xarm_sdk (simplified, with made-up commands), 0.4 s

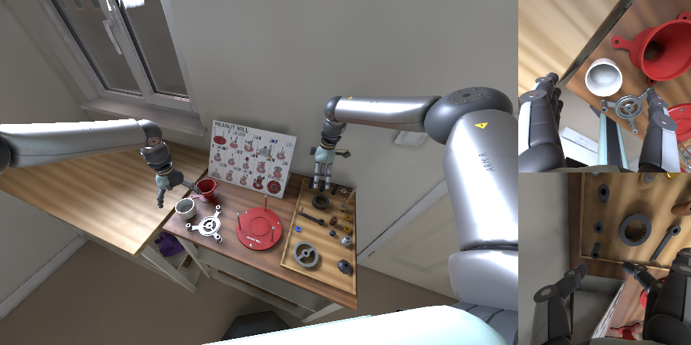R 644 -342 143, 1 0 -100, -97 24 -1, 52, tips 0 -35 145, 23 101 131, 0 34 147, -23 101 130. L 607 258 117, 0 -1 -100, 18 -98 1, 126, tips 0 76 145, 23 -74 147, 0 -74 147, -23 -74 147. Base. Camera 137 -11 693, 70 -9 -71, -13 -99 0
right.set_servo_cartesian([644.5, -341.6, 143.2, -179.5, 0.3, -103.9])
right.set_gripper_position(350)
right.move_thumb(0.0, -35.3, 145.0)
right.move_index(23.0, 101.2, 130.5)
right.move_middle(0.0, 34.4, 146.7)
right.move_ring(-23.0, 101.2, 130.5)
left.set_servo_cartesian([607.1, 258.0, 117.4, 179.6, -0.2, 10.5])
left.set_gripper_position(850)
left.move_thumb(0.0, 75.7, 144.9)
left.move_index(23.0, -74.0, 146.6)
left.move_middle(0.0, -74.0, 146.6)
left.move_ring(-23.0, -74.0, 146.6)
base.move(0.0, 0.0, 0.0)

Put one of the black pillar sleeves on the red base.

right.set_servo_cartesian([669.2, -345.7, 111.2, -179.4, 0.2, -100.0])
right.set_gripper_position(255)
right.move_thumb(0.0, -27.8, 145.0)
right.move_index(23.0, 103.4, 129.2)
right.move_middle(0.0, 26.4, 146.7)
right.move_ring(-23.0, 103.4, 129.2)
left.set_servo_cartesian([607.5, 258.0, 117.0, 179.6, -0.2, 10.5])
